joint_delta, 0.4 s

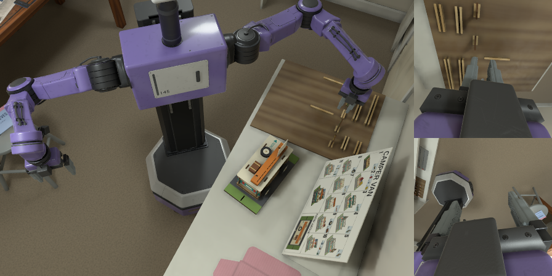R joints 134 108 68 124 -26 -152 82, 329 -460 231, 0 0 -100, 0 -100 0, 94. L joints 93 116 90 108 -47 -119 -14, 285 582 161, -5 -6 -100, -72 -69 7, 22. Torso joints 740. Base. Camera 918 -74 1298, -48 10 -87, 24 97 -3

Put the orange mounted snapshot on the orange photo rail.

L524596471408475483346500
